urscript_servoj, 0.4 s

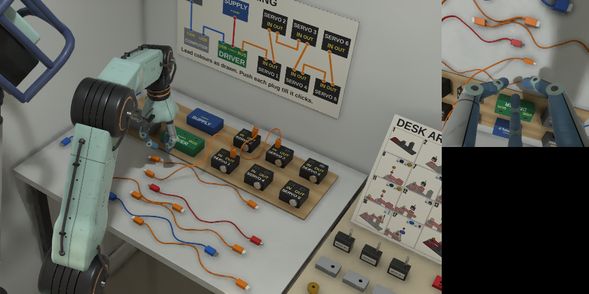R joints -20 5 94 -10 73 -51, 435 118 101, -3 -11 -99, 26 96 -11, 27, tips 0 -22 147, 19 11 146, -19 11 146. Torso joints 56. Base. Camera -564 -673 1152, 66 40 -64, 56 -83 5
servoj([-0.3550, 0.0850, 1.6326, -0.1800, 1.2704, -0.8965])
rq_move(206)
set_thumb([0.000, -0.022, 0.147])
set_index([0.019, 0.011, 0.146])
set_middle([-0.019, 0.011, 0.146])
set_torso([0.056])
set_base([0.000, 0.000, 0.0000])

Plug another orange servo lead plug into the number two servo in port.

servoj([-0.4860, 0.0842, 1.7730, -0.3099, 1.2032, -0.9239])
rq_move(205)
